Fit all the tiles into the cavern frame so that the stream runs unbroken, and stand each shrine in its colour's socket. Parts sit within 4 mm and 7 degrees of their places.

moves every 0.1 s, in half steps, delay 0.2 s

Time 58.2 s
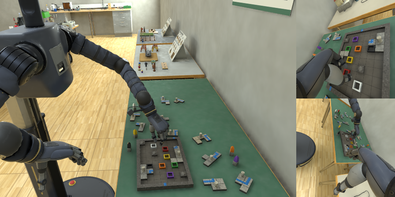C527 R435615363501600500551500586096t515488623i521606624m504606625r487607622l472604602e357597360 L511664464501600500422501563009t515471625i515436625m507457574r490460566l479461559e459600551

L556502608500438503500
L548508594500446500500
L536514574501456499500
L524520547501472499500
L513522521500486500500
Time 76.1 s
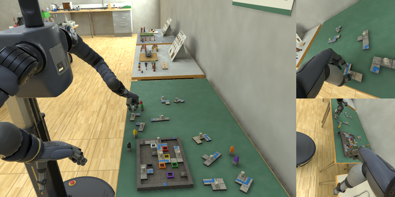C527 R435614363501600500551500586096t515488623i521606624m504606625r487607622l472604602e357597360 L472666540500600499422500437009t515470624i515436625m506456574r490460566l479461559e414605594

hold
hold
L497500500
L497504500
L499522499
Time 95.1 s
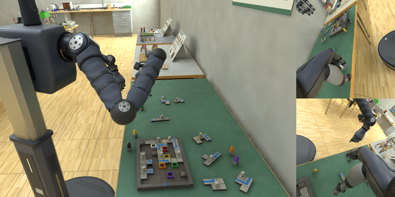C527 R490614503500600500435500576096t515488623i521606624m504606625r487607622l472604602e478598422 L442652576503600499447502585008t515470624i515436626m506457574r490460566l479461560e356589581

B500500529
L501498499 B500500521
B500500513
R500500497500502500500 B500500506
L501500499 B502500498
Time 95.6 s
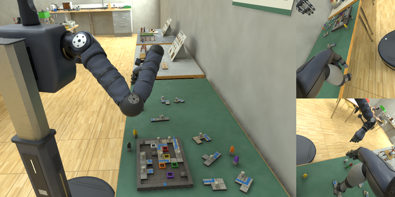C527 R487614513500600500428500569096t515488623i521606624m504606625r487607622l472604602e483598432 L433652582503600500439502579008t515470624i515436626m506457574r490460566l479461560e347589579

B505500488
B509500476
B513500466
B517499457
R503500500 L503500500 B520499449
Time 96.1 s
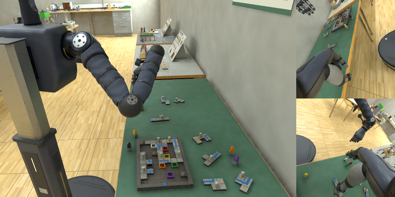C527 R490614510500600500432500574096t515488623i521606624m504606625r487607622l472604602e481598430 L440652582503600500444502583008t515470624i515436626m506457574r490460566l479461560e354589584

R501500499 B523499442
L501500499 B526499436
B529498430
B530498425
B531498423
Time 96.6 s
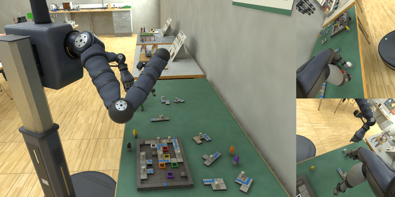C527 R499614495500600500451500587096t515488623i521606624m504606625r487607622l472604602e472598419 L467652576503600499464502593008t515470624i515436626m506457574r490460566l479461560e383589598

R500500497 B532498422
B532498421
B531497422
B530498424
B529498430
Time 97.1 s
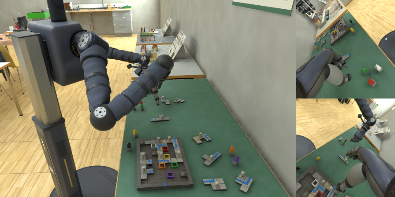C527 R505614476500600500476500597096t515488623i521606624m504606625r487607622l472604602e460599411 L496652563503600498491502600008t515470624i515436626m506457574r490460566l479461560e417589606

R500500500 B527498434
B525498439
B522498448
B518499456
B514499465
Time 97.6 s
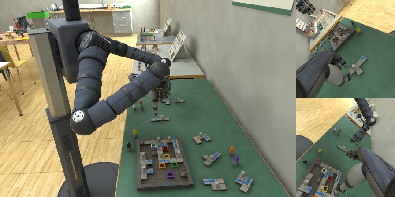C527 R506615455500600500504500600096t515488623i521606624m504606625r487607622l472604602e442599404 L521652541502600498518502598008t515470624i515436626m506457574r490460566l479461560e461589603

R499498501 B511499474
L499498501 B507499484
R500500503 L499500504
hold
hold
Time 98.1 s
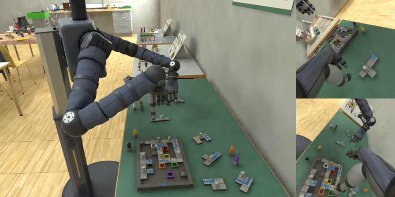C527 R505615449500600500512500599096t515488623i521606624m504606625r487607622l472604602e438598404 L527652533502600497527502596008t515470624i515436626m506457574r490460566l479461560e472589600

hold
hold
hold
Rm500499500 B500500500
Ri498500500m500485500r500492501l500498501
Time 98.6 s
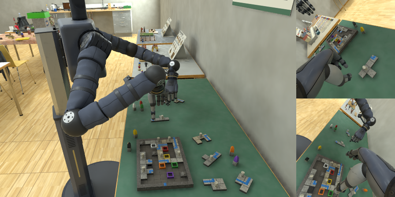C527 R505615449500600500512500599096t515488623i521606624m504606625r487607622l472604602e438598404 L527652534502600497526502596008t515470624i515436626m506457574r490460566l479461560e472589601

Ri496500500m500453485r500462496l502480507
Ri495500500m501445465r502437471l505448498
Rm502457453r502446450l507438471
Ri498500500m502481464r502472451l505458452
Rr501495472
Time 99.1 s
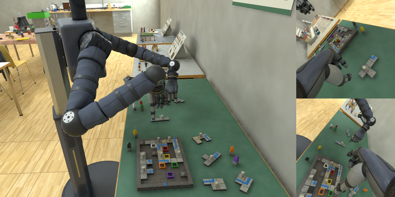C527 R505615449500600500512500599074t515488623i516605624m505549593r489545595l476553600e438598404 L527652534502600497526502596008t515470624i515436626m506457574r490460566l479461560e472589601

Rm501499494l501499484
Rm500500498r500501497l501500498
R503500500500502500500t500508501i500492501r500500498l500500497 L500494503
R508502500500506500500t500512501i500489501r500500499l500501497 L499484507500498500500
R523516497500516500500t500512501i500488501 L497478525500494500500
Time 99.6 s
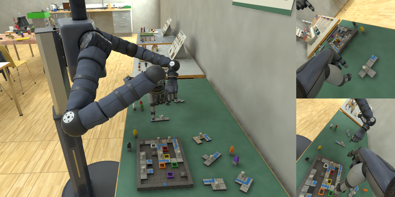C527 R505615449500600500512500599072t515488623i516605624m506544575r490540567l479538563e438598404 L527652534502600497526502596008t515470624i515436626m506457574r490460566l479461560e472589601

R547540493500532500500t500512500i500487500 L494476551500488500500
R571560492500548500500t500513500i500486500 L488482576500484500500
R591572489499560499500t500513500i500487500 L485492599501478501500e458492583
R602576489499568499500t500513500i500487500 L484500612500476503500e447492586
R606578488500572497500t500511500i500488500 L485500616499474501500e442494580
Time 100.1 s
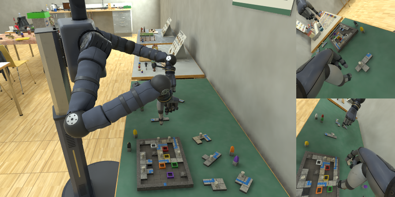C527 R520627447499600500546500589038t515510624i516582625m506544574r490540566l479539560e440602406 L524647550502600498514501599008t515470624i515436626m506457574r490460566l479461560e465587617

R608580487499574496500t500509500i500488500 L484500617500474500500e436496575
R606580485497574497500t500509500i500490500 L484500617501474501500e439492566
R605578487500572497500t500509500i499496500e553556557 L484500617501474501500e439490558
R606578488500572497500t500502500e559560574 L485500616501474501500e440488551
R598578491497566497500t500510498i501488497m500500499r500500499l500500499 L484502617500474503500e442488543
